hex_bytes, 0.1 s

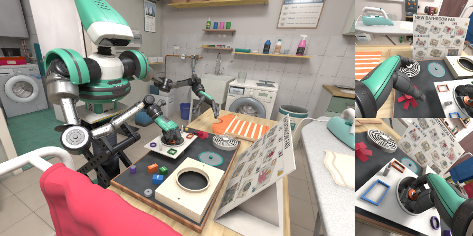R -6 425 735, 12 99 -7, 86 -13 -49, 33, tips 16 22 124, 24 71 125, 6 70 125, -10 43 56, -22 42 50. L 165 327 885, -21 76 -61, -94 0 33, 96, tips 15 12 123, 21 -106 124, 4 -106 125, -13 -107 122, -28 -104 102. Base. Camera 498, 2 38 93, 100 -5 0

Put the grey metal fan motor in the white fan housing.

80080D80D800800800CE2800800800800800800800800800800800800800800800800800800800800800000800800800800800800800800800800800800800800800800800800
